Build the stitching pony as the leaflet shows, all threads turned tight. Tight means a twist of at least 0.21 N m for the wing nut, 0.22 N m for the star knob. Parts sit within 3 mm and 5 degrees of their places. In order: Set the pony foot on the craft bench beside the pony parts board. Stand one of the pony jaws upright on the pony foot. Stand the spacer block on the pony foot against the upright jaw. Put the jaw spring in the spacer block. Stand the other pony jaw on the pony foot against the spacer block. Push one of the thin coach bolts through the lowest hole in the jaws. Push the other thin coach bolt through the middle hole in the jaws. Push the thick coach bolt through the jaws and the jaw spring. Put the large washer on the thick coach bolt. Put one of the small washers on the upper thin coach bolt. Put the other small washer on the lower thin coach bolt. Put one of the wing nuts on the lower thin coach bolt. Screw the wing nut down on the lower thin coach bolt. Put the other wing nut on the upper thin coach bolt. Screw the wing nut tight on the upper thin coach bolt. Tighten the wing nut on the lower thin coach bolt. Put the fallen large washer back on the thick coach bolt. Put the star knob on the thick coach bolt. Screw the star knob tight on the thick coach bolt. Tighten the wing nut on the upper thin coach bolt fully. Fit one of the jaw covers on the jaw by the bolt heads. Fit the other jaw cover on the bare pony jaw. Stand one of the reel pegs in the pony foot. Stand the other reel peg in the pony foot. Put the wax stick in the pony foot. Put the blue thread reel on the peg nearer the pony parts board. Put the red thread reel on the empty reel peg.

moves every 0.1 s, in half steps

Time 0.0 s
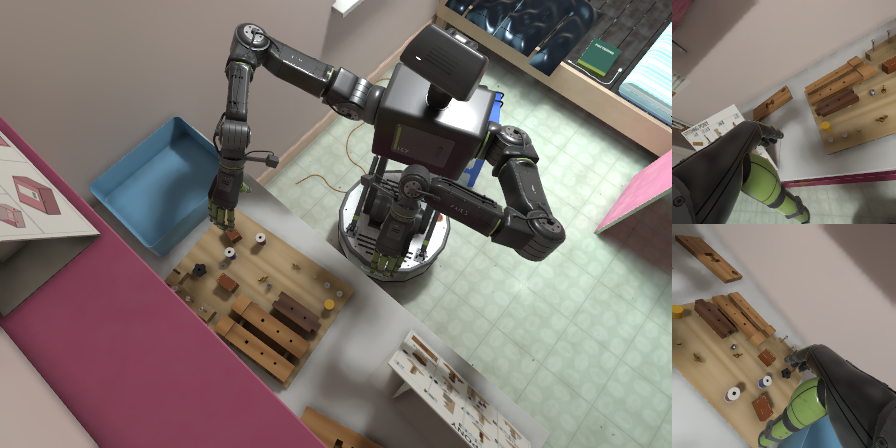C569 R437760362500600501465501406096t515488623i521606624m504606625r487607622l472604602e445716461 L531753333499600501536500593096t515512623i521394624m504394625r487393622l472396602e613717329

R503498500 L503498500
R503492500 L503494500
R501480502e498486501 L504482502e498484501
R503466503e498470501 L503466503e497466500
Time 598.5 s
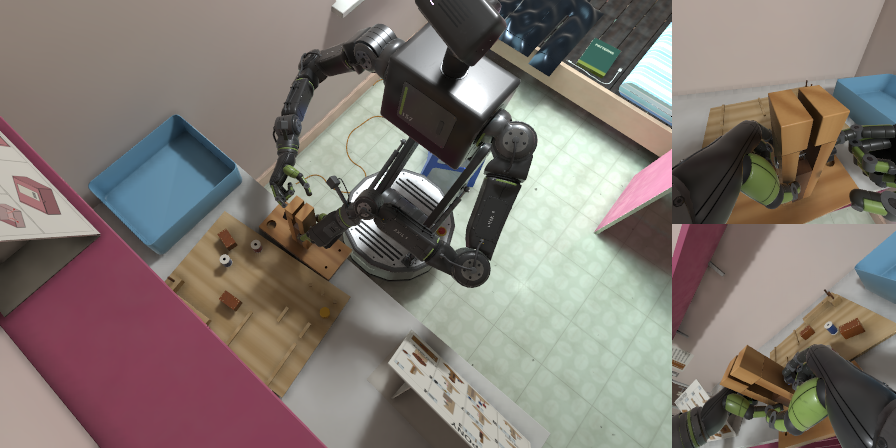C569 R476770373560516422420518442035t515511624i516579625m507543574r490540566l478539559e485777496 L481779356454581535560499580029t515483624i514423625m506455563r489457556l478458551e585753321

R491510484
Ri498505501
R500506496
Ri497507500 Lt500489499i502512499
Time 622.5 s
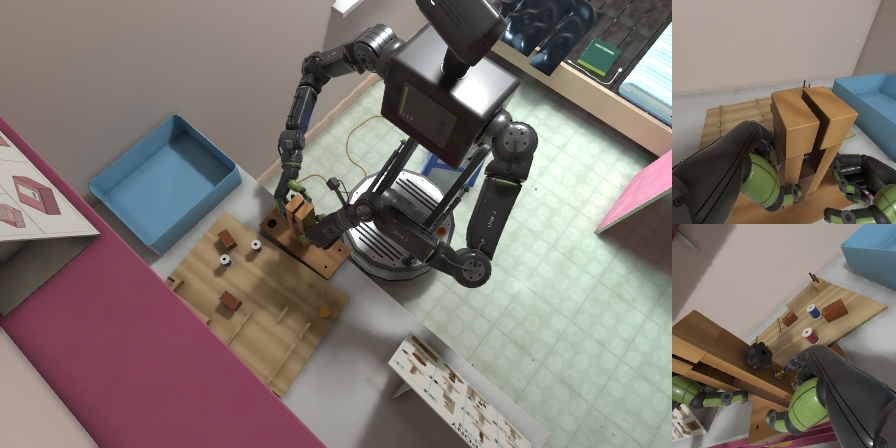C569 R477791372558525423419522446039t515511624i515586625m507543574r490540566l478539559e487778496 L481780356454581536561499579030t516487624i516429625m507455563r490457556l478458551e586752321

Ri500473496
Ri500473496 Lt500456486i503532488
R510514510i500473496
hold
R507510504i500472495 L500508496
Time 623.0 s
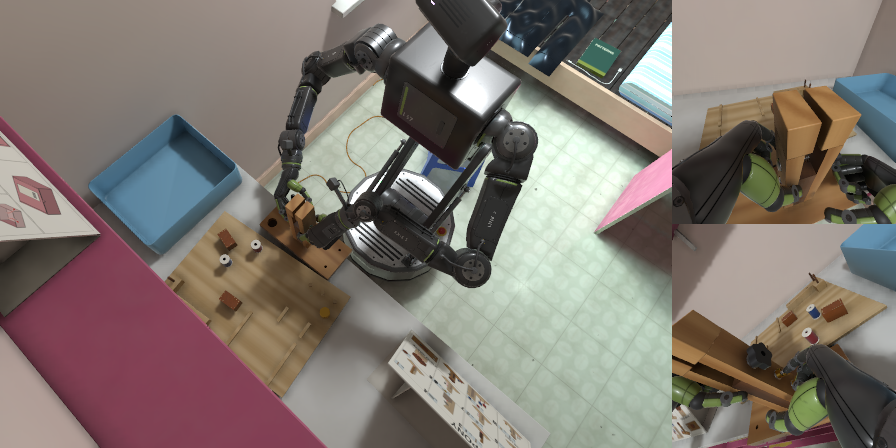C569 R477791372558526423419522446038t515511624i515584625m507543574r490540566l478539559e487778496 L481780356454581536561499579030t516488624i517430625m507455563r490457556l478458551e586752321

R502506496 L503504499
R498500492i501474495 L504500500
R497496489i502479496 L504498500
R491494495i501484497
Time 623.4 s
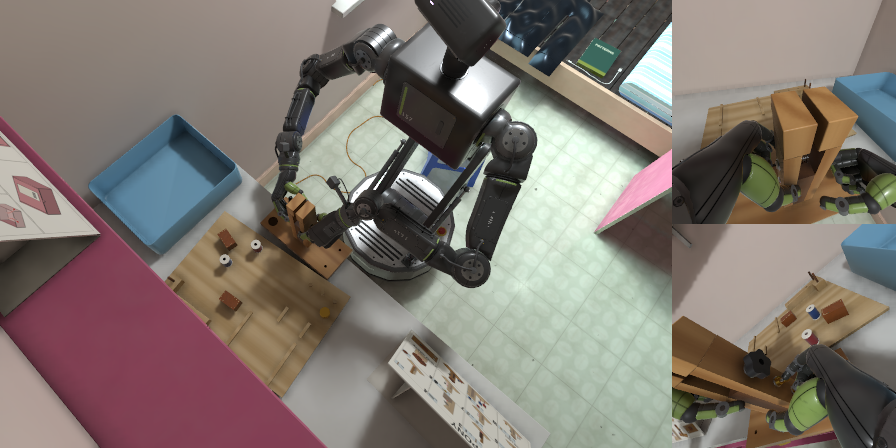C569 R475791370559527424419525446030t515511624i515570624m507543574r490540566l478539559e486779493 L482780356455582536561499580030t514486624i517428625m507455563r490457556l478458551e585752321

R484492505i501490498 L503498499
R487492507i500495499
Ri499502500
Ri499514503 Lt503456486
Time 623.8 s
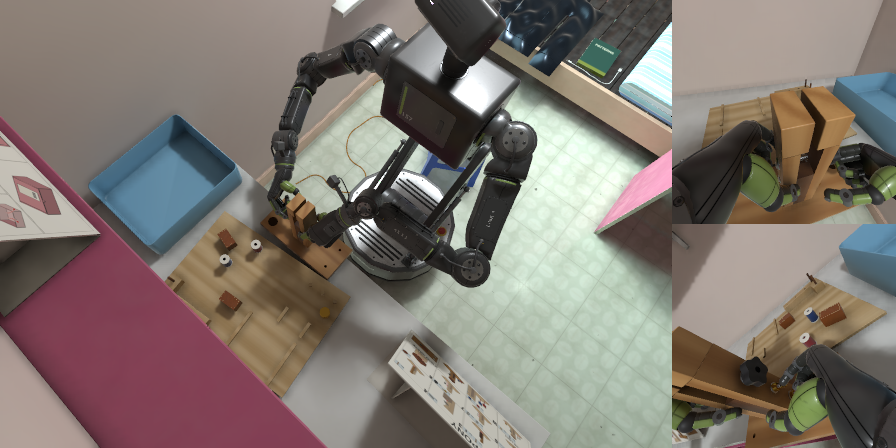C569 R472790371559526424419525446027t515511624i516563623m507543574r490540566l478539559e484777494 L482780357454582535560499580029t514485624i517427625m507455563r490457556l478458551e585753321

Ri499517503
Ri500515502 Lt503457486
R502498501i500508500
hold
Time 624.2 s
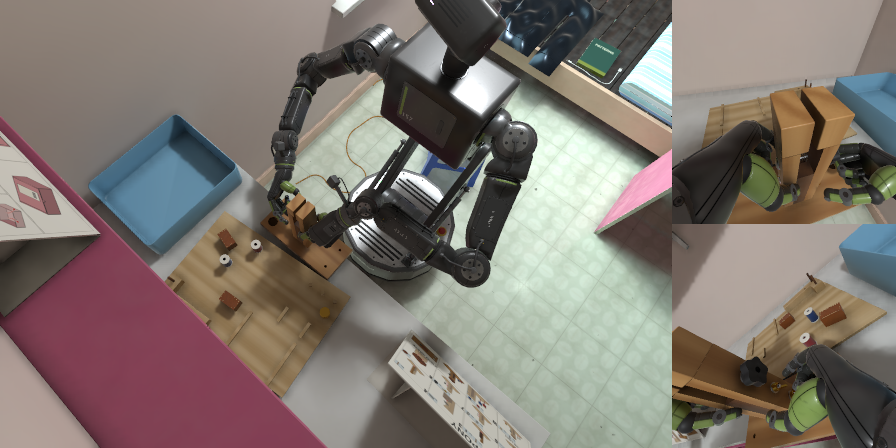C569 R472790371559526424419525446036t515511624i515580625m507543574r490540566l478539559e484777494 L482780357454582535560499580029t514485624i517427625m507455563r490457556l478458551e585753321

R495496504 Lt501475495i501520495
R483488516 Lt500498500i500502500
R473482522 Lt500502500i500498500
R473480522 Lt500504500i501496500
